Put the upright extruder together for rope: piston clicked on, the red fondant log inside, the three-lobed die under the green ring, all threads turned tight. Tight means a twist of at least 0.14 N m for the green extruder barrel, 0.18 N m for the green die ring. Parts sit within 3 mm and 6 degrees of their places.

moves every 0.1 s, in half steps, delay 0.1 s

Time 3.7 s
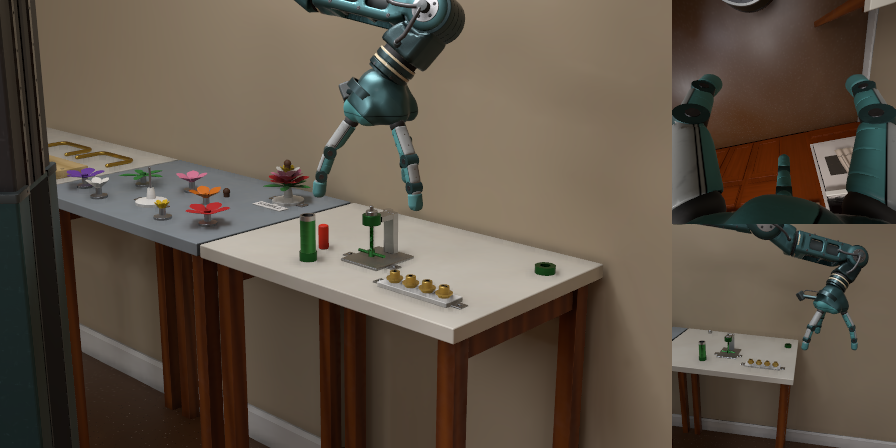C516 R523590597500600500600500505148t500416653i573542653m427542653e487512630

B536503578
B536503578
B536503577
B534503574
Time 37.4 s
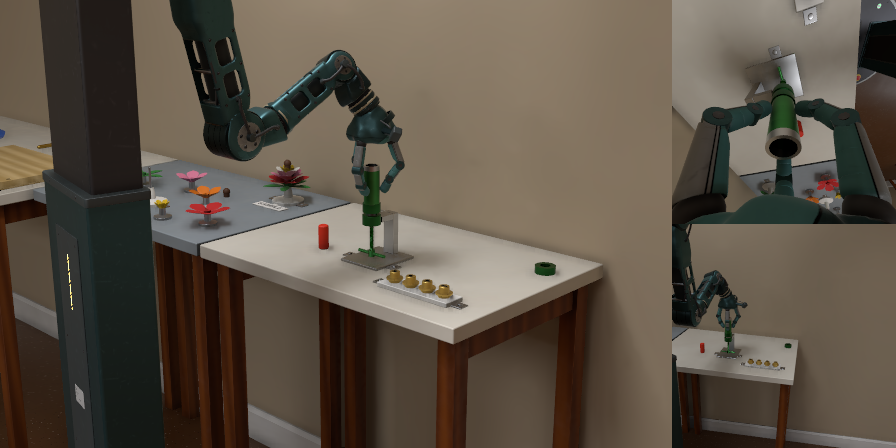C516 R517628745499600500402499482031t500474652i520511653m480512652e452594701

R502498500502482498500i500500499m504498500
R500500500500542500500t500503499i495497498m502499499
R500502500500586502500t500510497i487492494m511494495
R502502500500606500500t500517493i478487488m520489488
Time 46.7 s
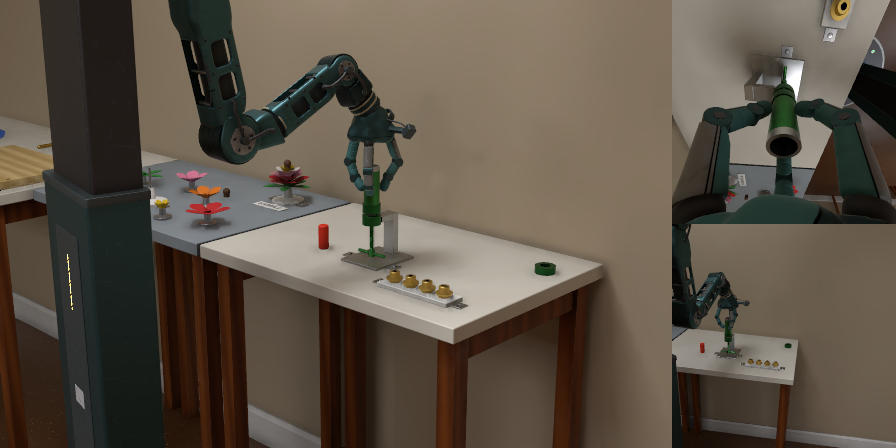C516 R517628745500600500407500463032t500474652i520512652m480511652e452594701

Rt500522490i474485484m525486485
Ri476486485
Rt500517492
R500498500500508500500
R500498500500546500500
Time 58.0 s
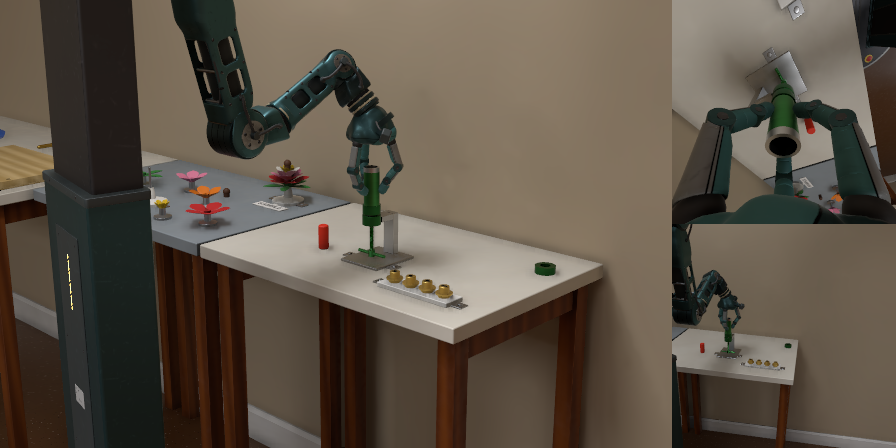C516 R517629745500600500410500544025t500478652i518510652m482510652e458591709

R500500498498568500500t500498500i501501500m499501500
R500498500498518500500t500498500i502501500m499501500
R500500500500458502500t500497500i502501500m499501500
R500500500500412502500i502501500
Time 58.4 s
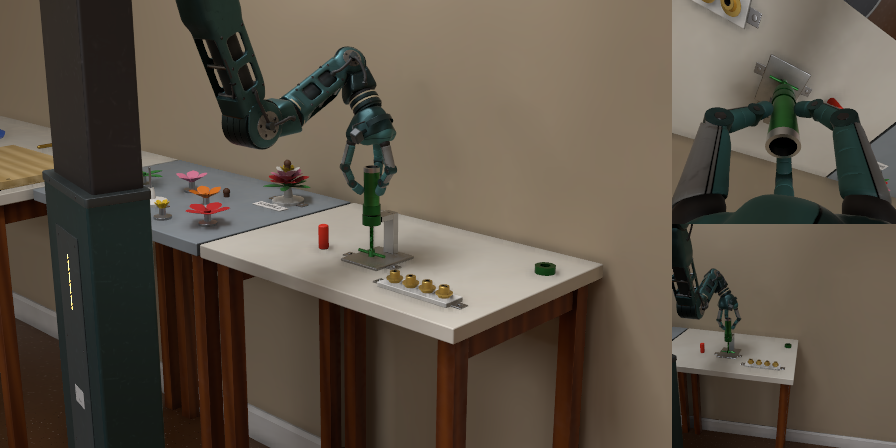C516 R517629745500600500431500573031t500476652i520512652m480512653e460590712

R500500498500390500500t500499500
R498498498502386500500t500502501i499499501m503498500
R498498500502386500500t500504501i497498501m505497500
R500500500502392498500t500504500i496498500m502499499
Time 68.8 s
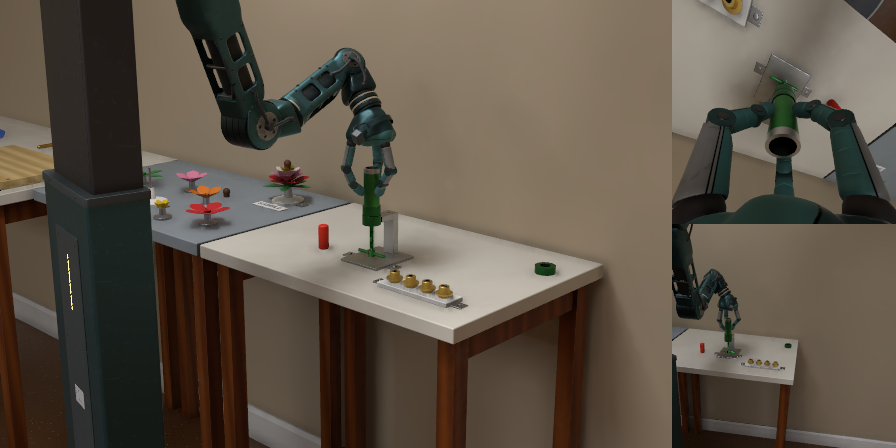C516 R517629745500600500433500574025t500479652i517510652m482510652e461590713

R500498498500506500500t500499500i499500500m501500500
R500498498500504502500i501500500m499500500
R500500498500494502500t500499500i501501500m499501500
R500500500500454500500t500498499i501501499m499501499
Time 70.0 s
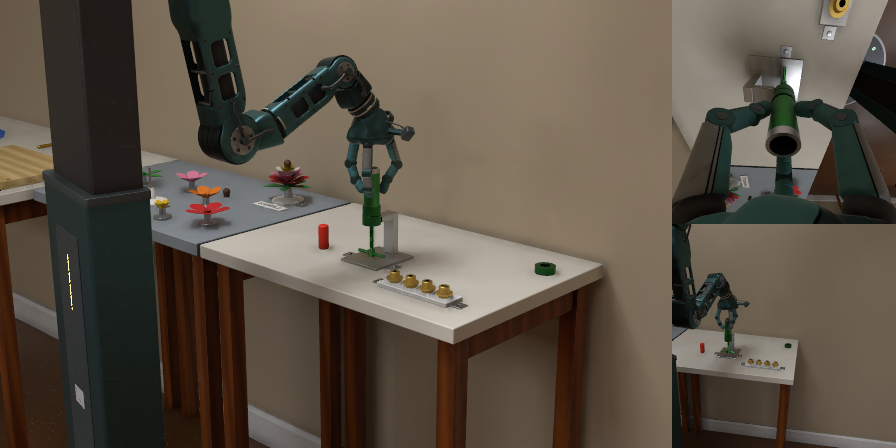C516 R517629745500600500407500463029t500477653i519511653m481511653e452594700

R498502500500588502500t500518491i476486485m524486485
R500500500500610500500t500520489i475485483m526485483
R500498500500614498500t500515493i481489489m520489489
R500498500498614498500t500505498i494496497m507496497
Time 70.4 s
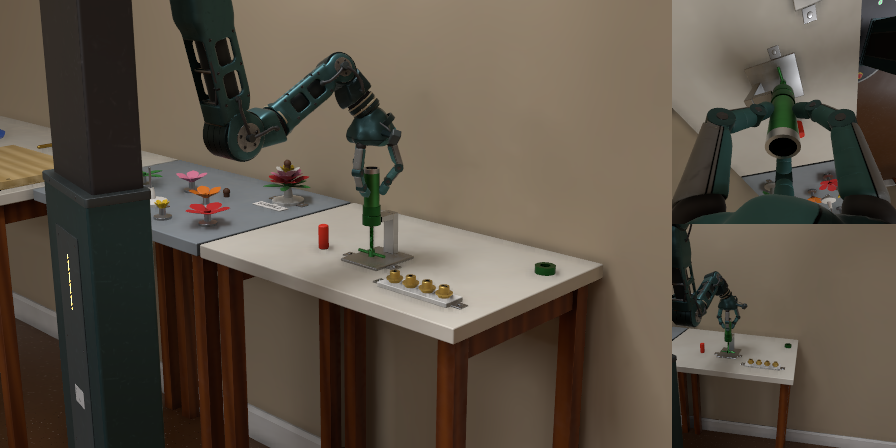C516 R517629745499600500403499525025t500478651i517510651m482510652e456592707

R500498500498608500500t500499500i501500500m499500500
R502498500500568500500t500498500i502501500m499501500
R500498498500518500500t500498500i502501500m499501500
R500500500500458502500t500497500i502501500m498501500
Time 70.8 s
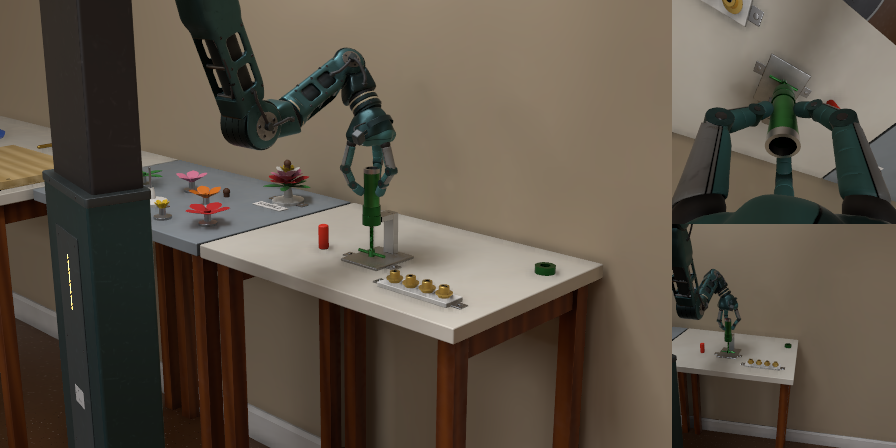C516 R517629745500600500435500576030t500476652i520511652m480511652e461590713

R498500500500410502500t500498500m498501500
R498500500500388500500
R500500498500386498500t500502500i498499500m502499500
R500500498502388500500t500504500i497498500m504498500
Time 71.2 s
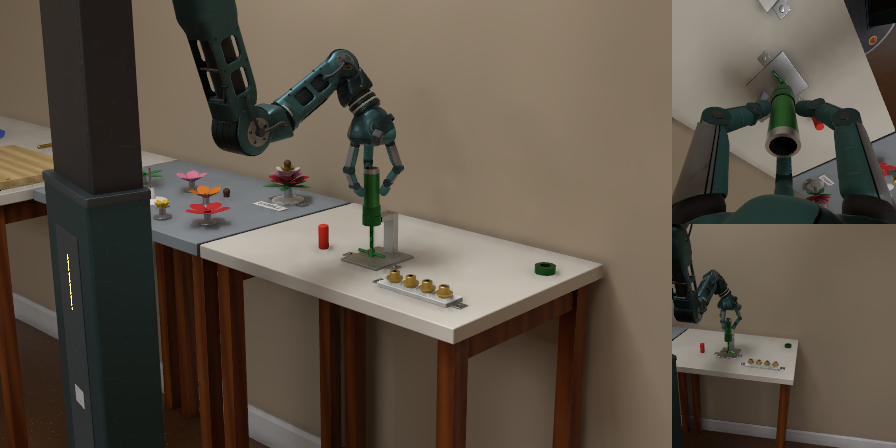C516 R517629745499600499403499522034t500474652i521512652m478513652e454593705

R500500500502394500500
R502500500500434498500t500499500i497498500m504498500
R502500500500482498500t500503499i496498498m504498498
R498500500500542500500t500510496i486492493m514492493
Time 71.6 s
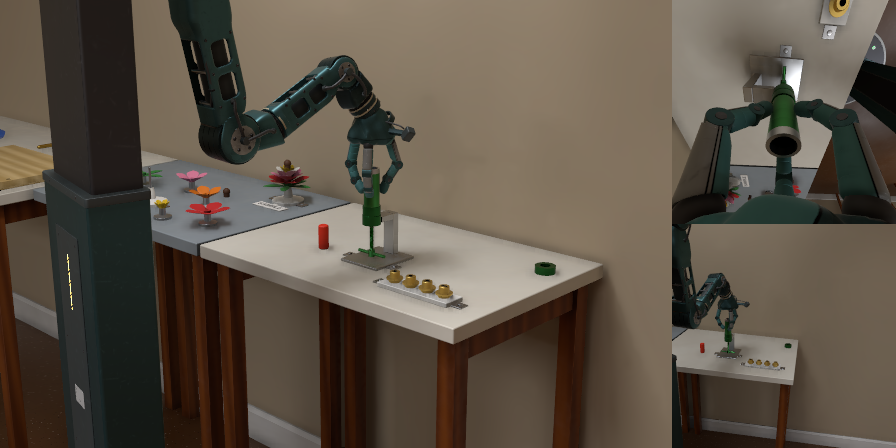C516 R517629745500600500407500464030t500476652i519511653m481511653e452594700

R498500500500588500500t500518492i478487487m522487486
R500500500500610500500i480488489m521488488
R502500500500614500500t500513494i484491491m516490491
R502500500500614500500t500504499i495497498m506497498
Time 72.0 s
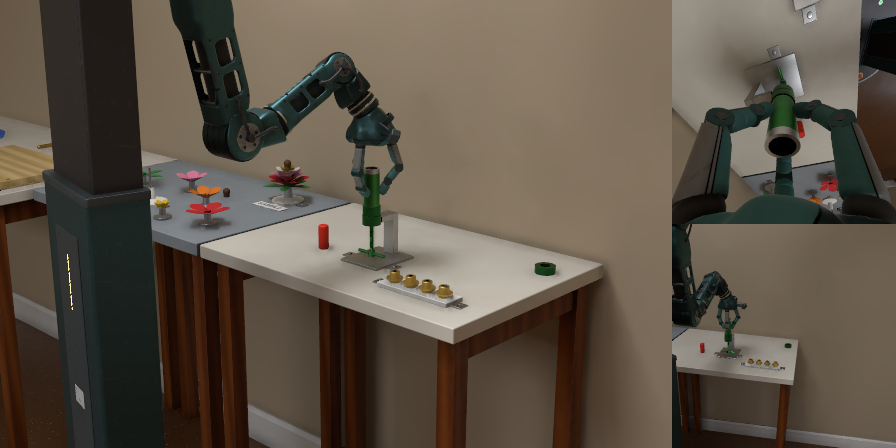C516 R517629745499600500403499525025t500478651i517510651m482510652e456592707

R500498500498606500500t500499500i501500500m499500500
R502498498498566500500t500498500i501501500m499501500
R502500498500518500500t500498500i502501500m499501500
R500500500500458500500t500497500i502501500m499501500
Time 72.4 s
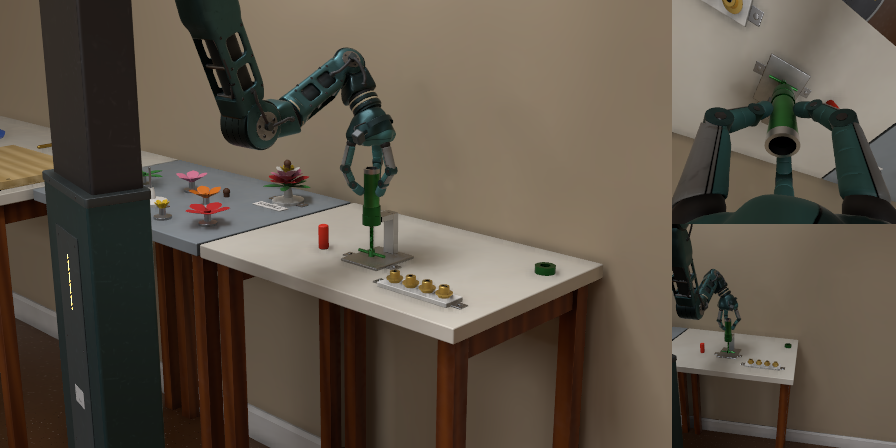C516 R517629745500600500435500576030t500476652i520511652m480511652e461590713

R498500500500412502500t500499500
R498500500500390500500
R500500498502386500500t500501501i498499500m503499500
R500500500502386500500t500503501i497498501m504498500
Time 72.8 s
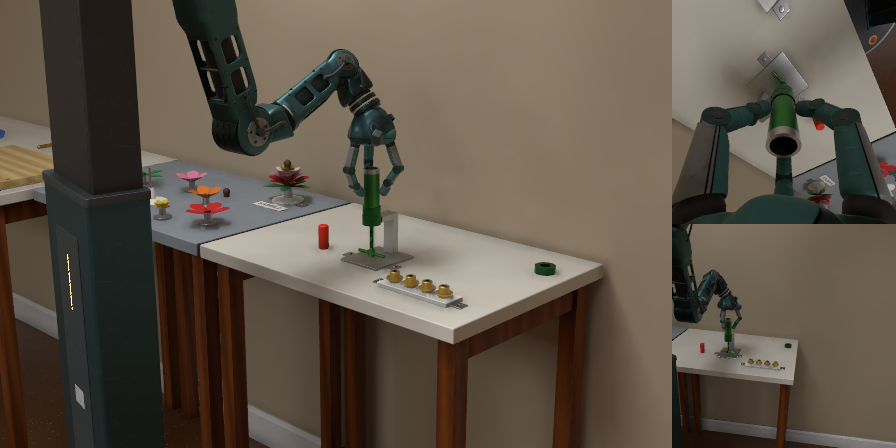C516 R517629745499600500403499523033t500474652i521512652m479512652e455593705

R500500500500394498500t500504500m504497500
R502500500500434498500t500505500m499500500
R502500498500482498500t500504498i494496497m506497497
R500500498500542500500t500512495i483490491m517490491
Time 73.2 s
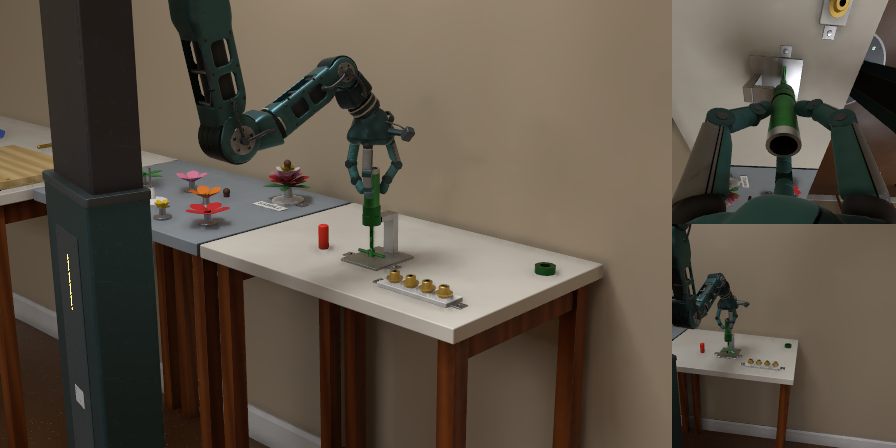C516 R517629745500600500407500464029t500477653i520511654m480511653e452594700

R498500500500588500500t500518491i475485484m527485484
R500500500500610500500t500521490i474485483m528484482
R500498500500614500500t500516493i480489489m521488488
R500498500500614500500t500505498i493496497m507496497
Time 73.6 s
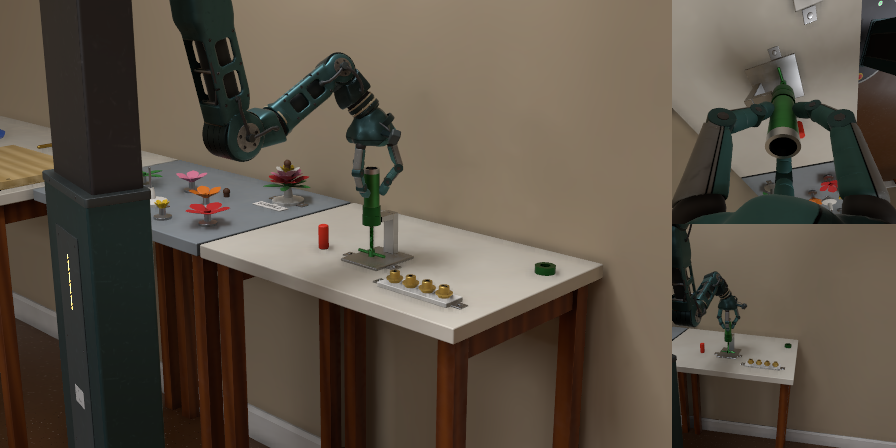C516 R517630745499600500403499525025t500479652i517510652m482510652e456592707

R500498500500608500500t500499500i501500500m499500500
R500498500498570500500t500499500i501501500m499501500
R502500500498520500500t500498500i502501500m499501500
R500500500500458500500t500498500i502501500m499501500
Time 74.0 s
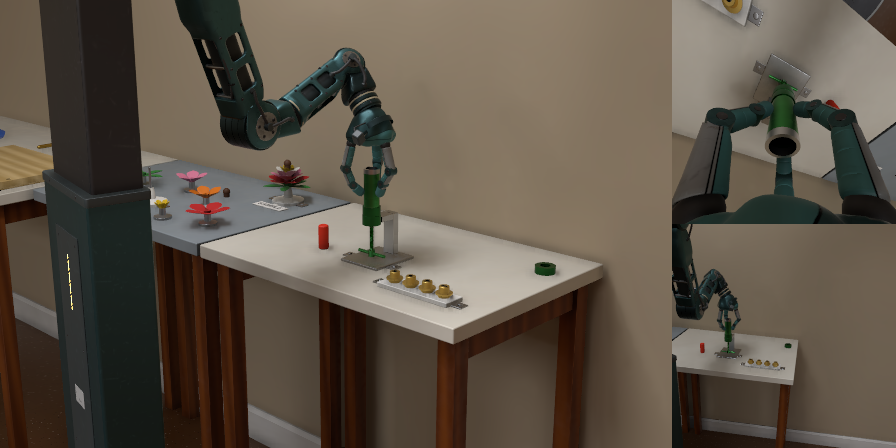C516 R517629745500600500435500576030t500476652i519511653m480512653e461590713

R500500500502410500500t500496500i503502500m497502500
R498500498500390500500t500498500
R498500498500386500500t500503500i497498500m504498500
R500500500500386500500t500505500i495497500
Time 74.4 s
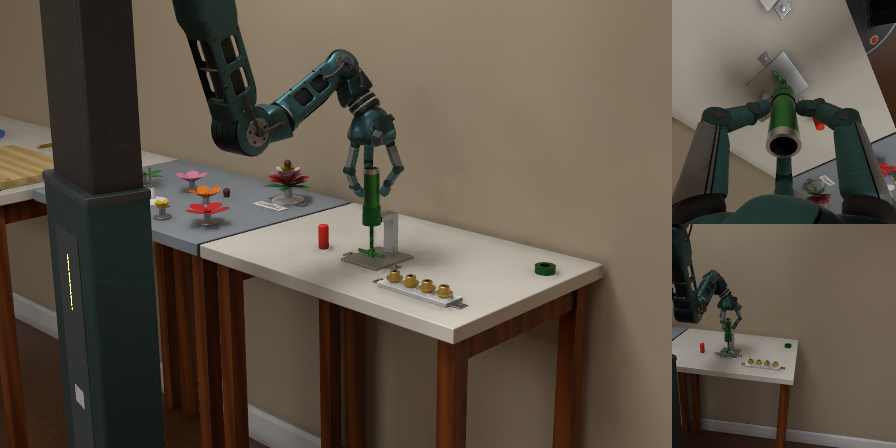C516 R517629745499600499403500523036t500473652i522513653m477513653e454593704

R502500500500394500500t500505500m505497500
R502500500502434498500t500499500i495497500m506497500
R500500500502482498500t500505498i493496497m507496497
R498500500500536500500t500513494i482490490m518490490
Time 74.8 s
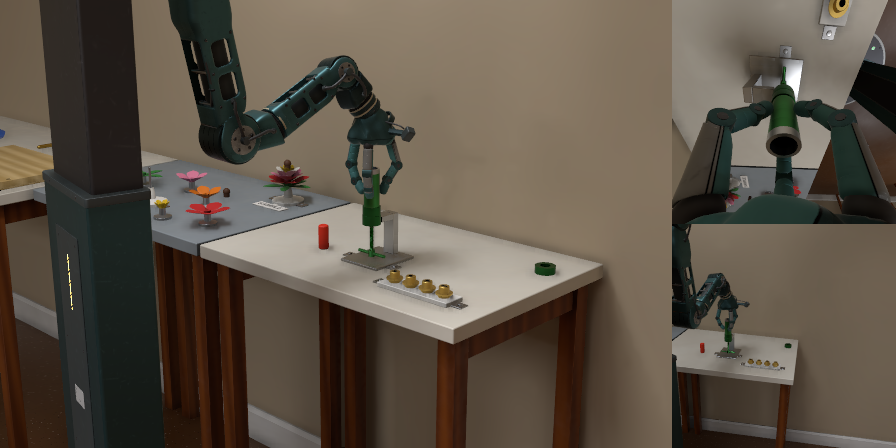C516 R517629745500600500407500464029t500476653i519511654m481511654e452594700

R500502500500580502500t500521490i474485483m526485483
R502500500500600500500t500522489i473485482m527485482
R502498500500602500500
R502500498498604500500i474485483m525485483
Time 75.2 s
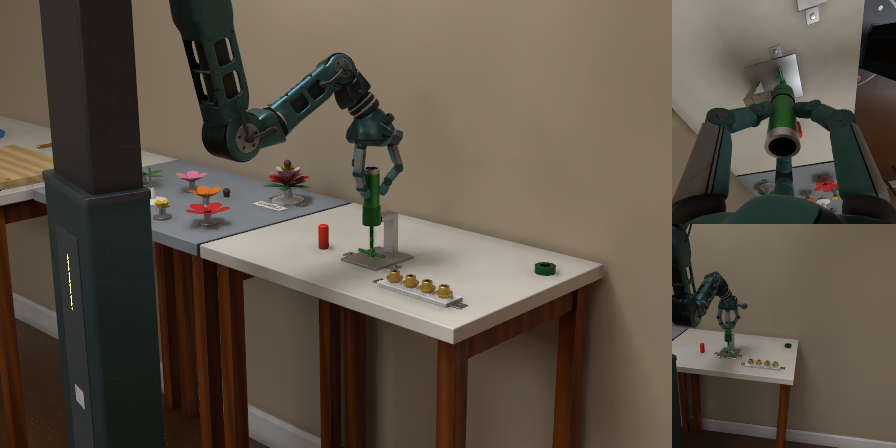C516 R517630745499600500402499518025t500477652i517510652m483510652e455593706

R504498499498598500500i476486485
R502498498498564500500
R504498499498528498500
R504498499
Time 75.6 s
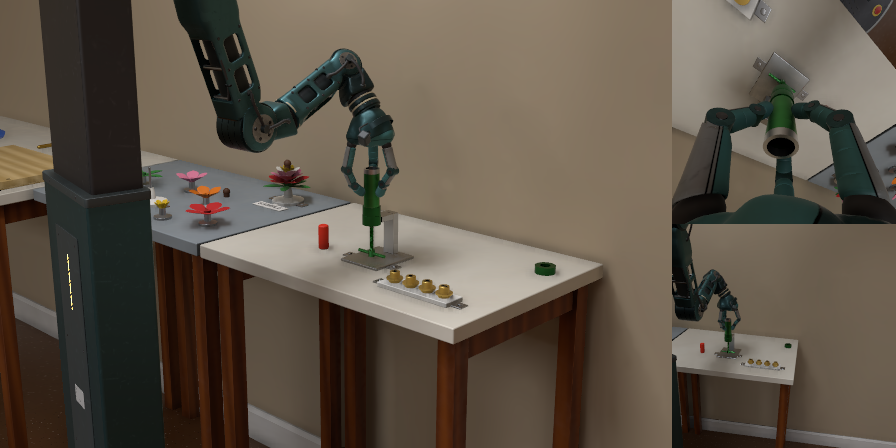C516 R516630745500600500425500567025t500477652i515509652m482510652e460591711

R504498499500502500500i478487486m526484483
Rt500517492i483490490m520488488
R506500499500506500500t500506498i494497497m507496497
R506500499500510500500t500499500i501500500m499500500
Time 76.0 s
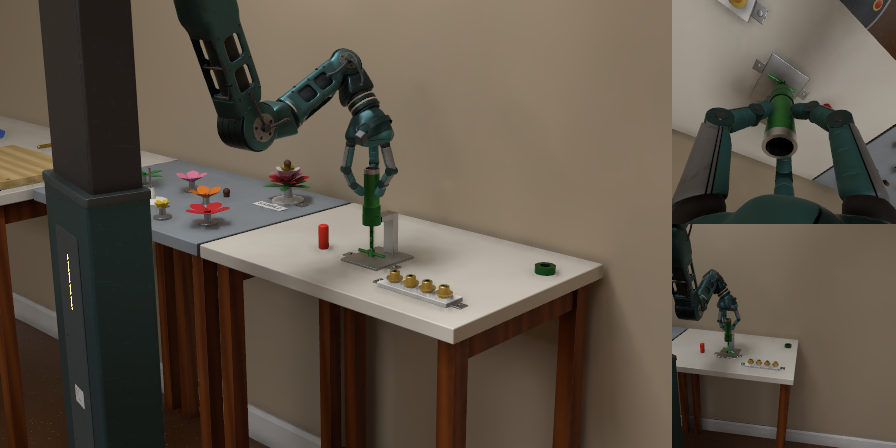C516 R516630745500600500426500567025t500476652i515509652m482510653e460591712

Rt500499500i501501500
R504500499500496500500t500498500i501500500m499501500
R502500498500458500500t500497500i500500499
R500500498500418502500t500497500i501501499m498501499
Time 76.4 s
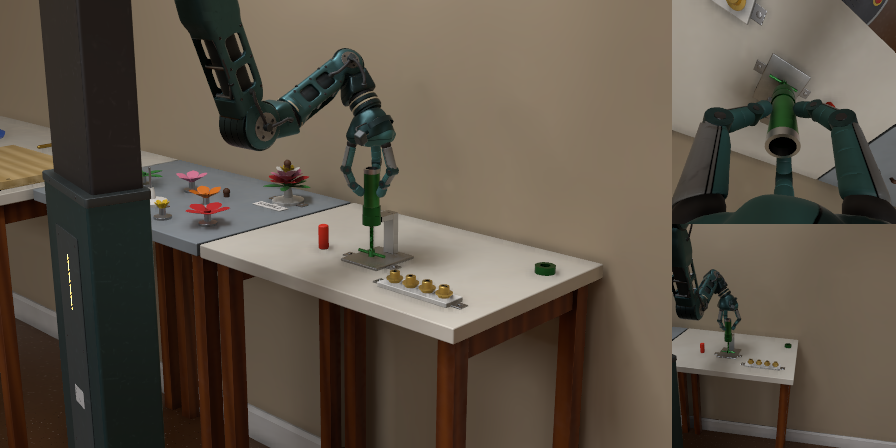C516 R517629745500600500425500567031t500474652i519511653m480512653e459591711

R498500498500398500500t500499500
R498500500500394500500t500503500i501500500m504498499
R500500500500394500500t500505500i501501501m504498500
R500500500502400500500t500505500
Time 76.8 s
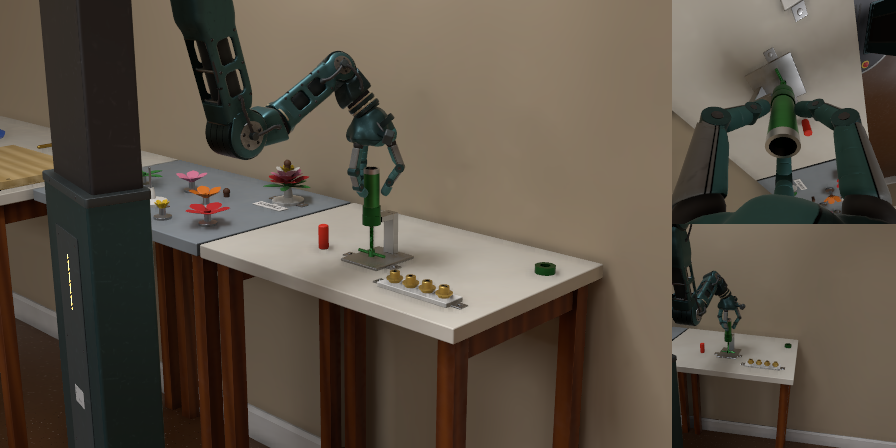C516 R517629745499600499400499499032t500474652i520512652m480511652e453593703

R500500498502438498500t500505500m499500500
R500500498500484498500t500503499i496498498m505497498
R498502498500542500500t500510495i486492493m515491492
R498502498500588502500t500511494i484491492m518490491
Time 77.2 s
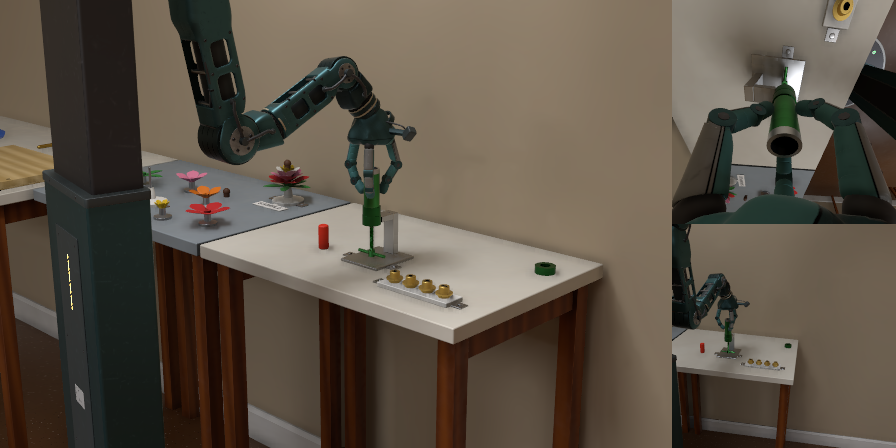C516 R517629745500600500405500467029t500478653i520512652m481511653e452594701

R500500500500612500500t500513494i484491493m518490490
R502500500500616500500t500516493i484491492m520489489
R502500498498614500500t500519491i481489490m522487487
R502498498498606500500t500520490i479488488m524486485
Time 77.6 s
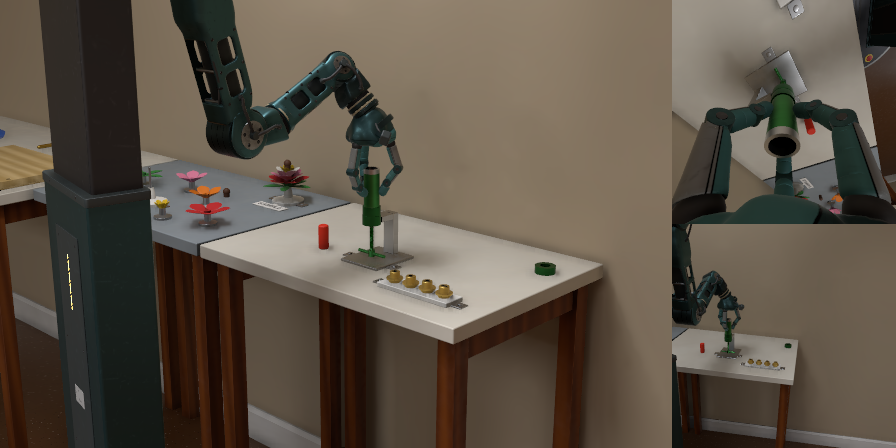C516 R517630745500600501410500544025t500478652i518510651m483510652e458592709

R500498498498570500500t500521490i478487487m526485484
R500498498500528500500m525485484
Ri477487486m525485483
hold
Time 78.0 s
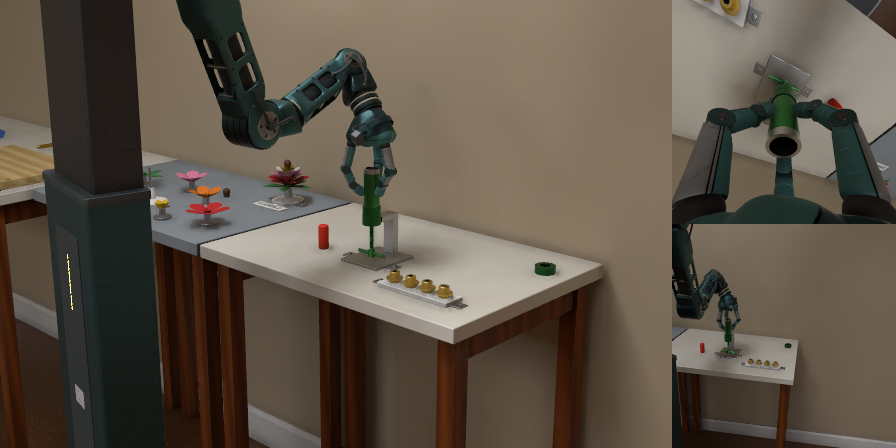C516 R517630745500600500435500576025t500479652i518510651m483510652e461590713

Rt500515493i482490490m520488488
Rt500505498i494496497m507496497
Rt500499500i501500500m499500500
Rt500499500
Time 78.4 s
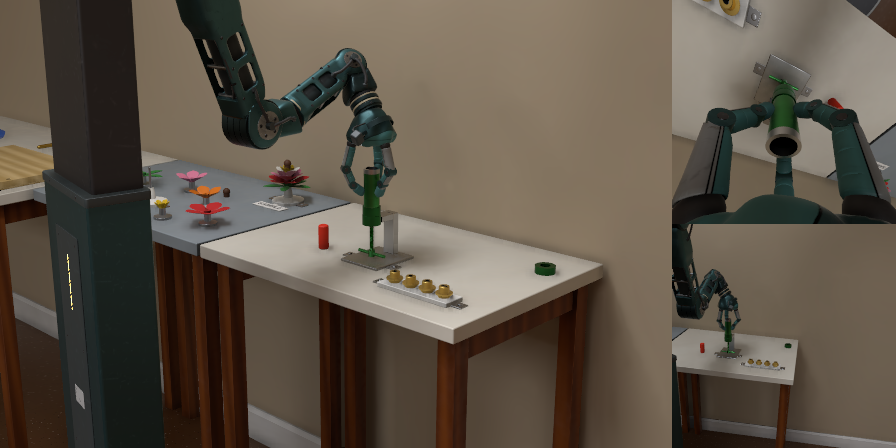C516 R517630745500600500435500576026t500478652i519511651m482510652e461590713

Rt500498500i501501500m499501500
Rt500498500i502501500m499501500
Rt500498500
Rm499500499
hold
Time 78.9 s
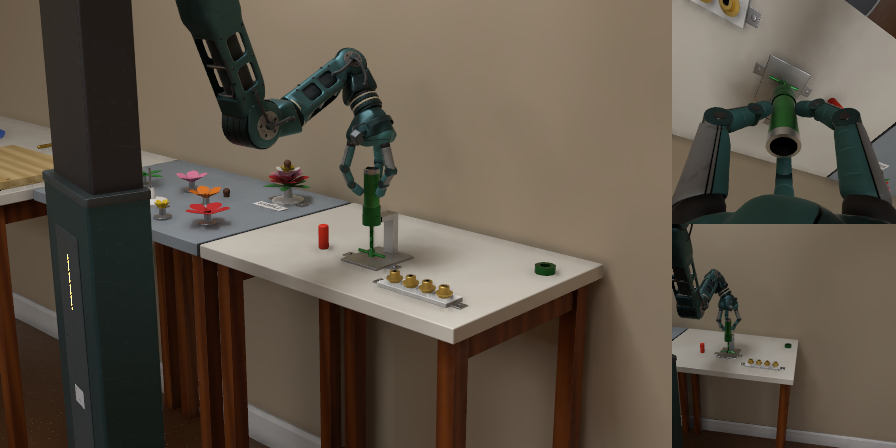C516 R517629745500600500435500576033t500475652i521512652m479512652e461590713

hold
Rt500499500i501501500m498501500
hold
R500500500500494500500i502501501m498501501
R500502500500462500500t500499501
R498502500500428500500
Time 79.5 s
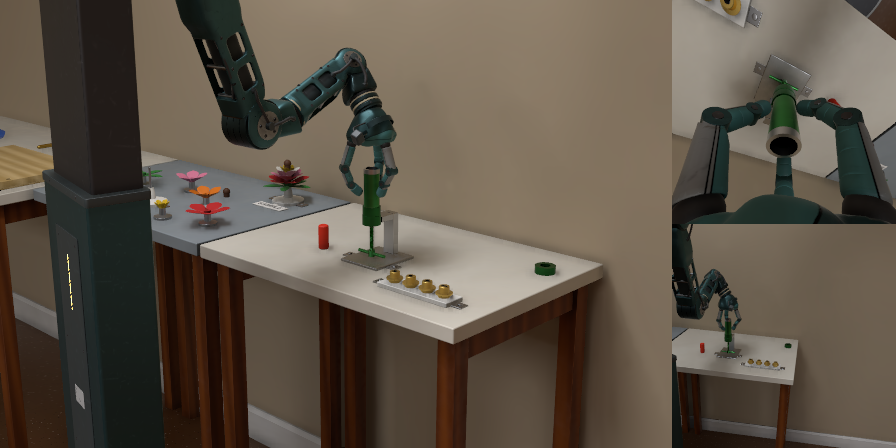C516 R517630745500600500427500569037t500473652i523513652m477513652e460590712

R498500498500412500500t500499500
R500498498500408500500t500503500i497498500m502499500
R500498500500408500500t500506500i495497500m504497500
R500500500500414500500
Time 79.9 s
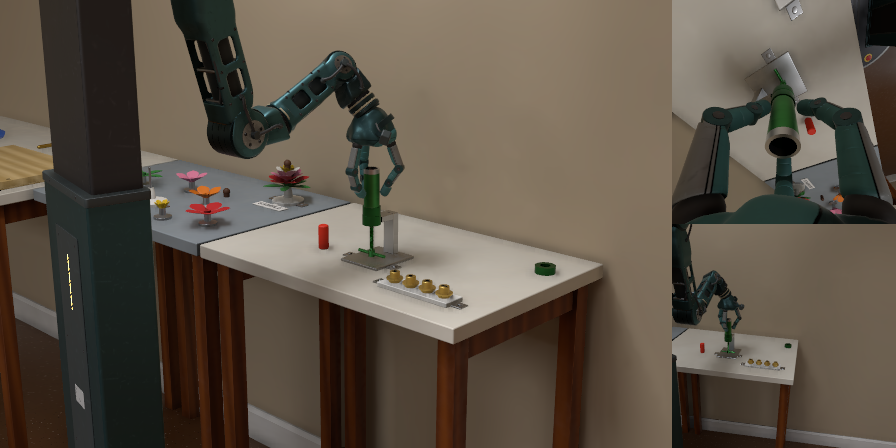C516 R517629745499600500400499509033t500475653i521512653m478512653e454593704

R500500500500446498500t500501500i495497500m504497500
R500500500500486498500i499500500m504497500
R500500500500536500500t500506498i495497498m505497498
R500502500500576502500t500513495i486492493m512493494
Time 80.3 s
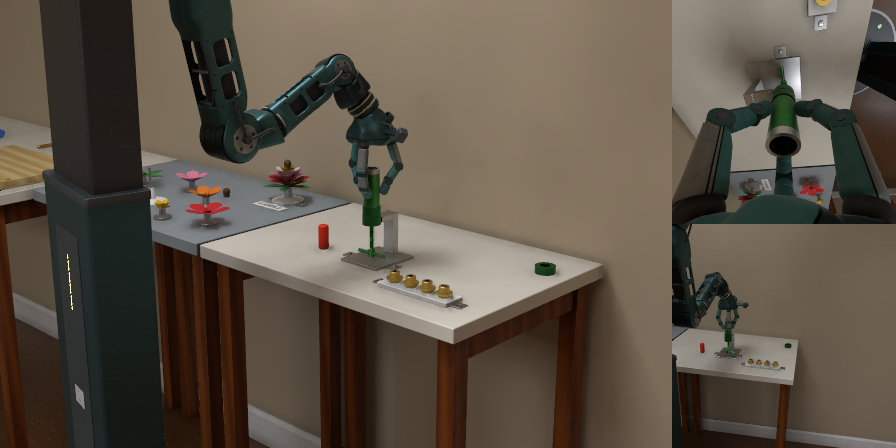C516 R517629745500600500400500496028t500477653i519511653m481511653e453593703

R500502500500596500500t500518492i480488488m519489488
R500500498500594500500t500519491i479488487m520489488
R500498500500560500500t500519491i479488487m521488487
R500498500500524500500t500520490i477487486m523486486
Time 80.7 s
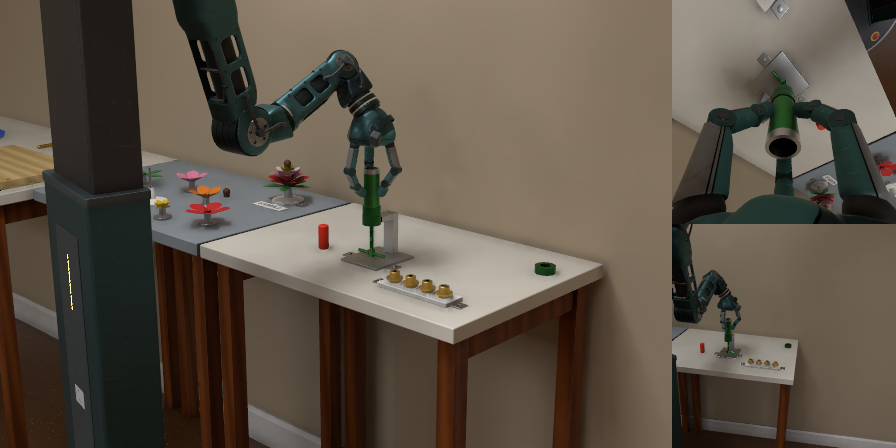C516 R517630745500600500415500552026t500478652i518510652m482510652e458592709

Rt500522489i474485484m526485484
hold
hold
hold
hold
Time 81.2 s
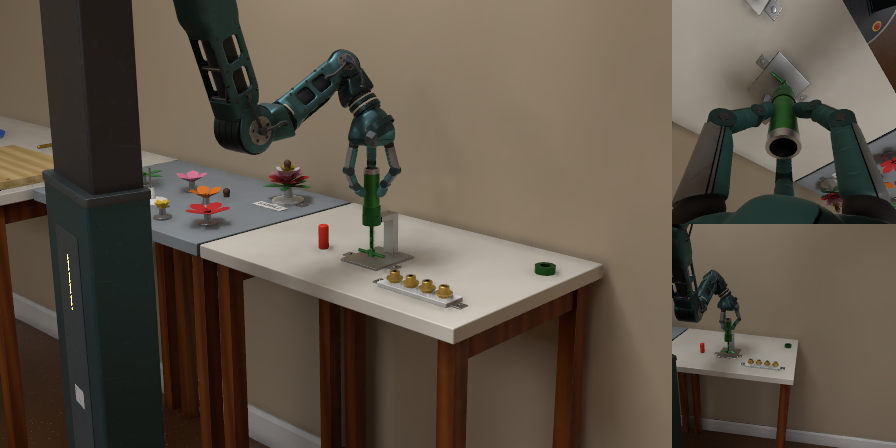C516 R517630745500600500415500553025t500479652i518510652m482510652e458591709

R500496500
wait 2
Rt500511495i486492493m514492493
R500494500t500499500i499500500m501500500
Ri501500500m499500500
Rt500499500i501501500m499501500
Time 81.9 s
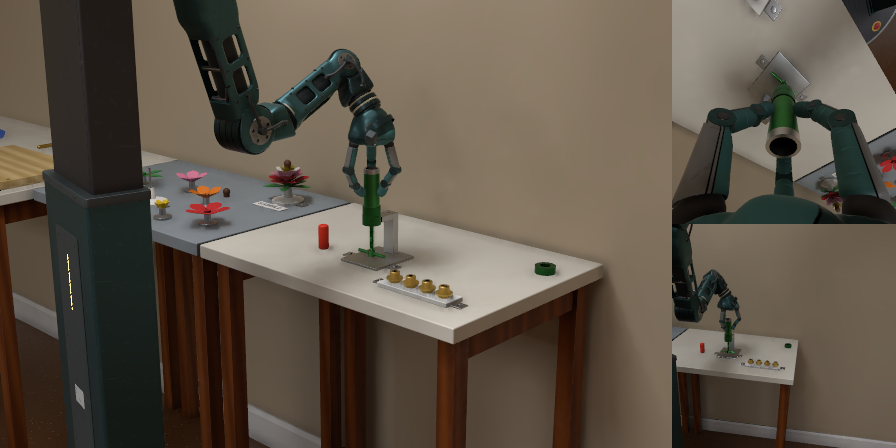C516 R517629745500600500416500554029t500477653i519511653m480511653e458591709

Rt500499499i501501499m499501499
Rt500498499i501501499m498501499
Rt500493500i506504500m494503500
Rt500494500
